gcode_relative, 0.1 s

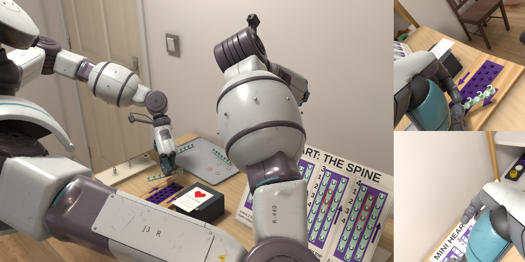R 699 -198 455, 40 67 -62, 67 -68 -30, 46, tips 20 13 152, 21 103 153, 9 54 93. L 581 220 67, -2 -1 -100, 17 99 -2, 0, tips 25 -45 134, 28 -67 136, 9 -55 79. Camera 20 -893 832, 48 76 -44, 83 -55 -5

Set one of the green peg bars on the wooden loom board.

T1 G91 G1 X0.0 Y0.0 Z0.0 A0.0 B0.0 C0.0 S45.6
T2 G91 G1 X-7.8 Y-5.1 Z-0.8 A0.2 B0.0 C4.2 S0.0
